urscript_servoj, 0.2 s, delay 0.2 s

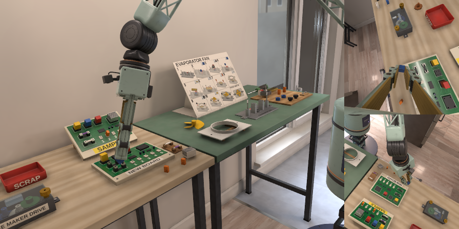R joints 37 41 101 38 28 137, 783 -447 103, 38 8 -92, -40 -89 -23, 20. Torso joints 119. Base. Camera 1129 230 446, -60 -74 -31, -75 65 -8
servoj([0.6471, 0.7145, 1.7653, 0.6650, 0.4850, 2.3862])
rq_move(226)
set_torso([0.119])
set_base([0.000, 0.000, 0.0000])

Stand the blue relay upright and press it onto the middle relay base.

servoj([0.6216, 0.6779, 1.8901, 0.8942, 0.2050, 2.3954])
rq_move(255)
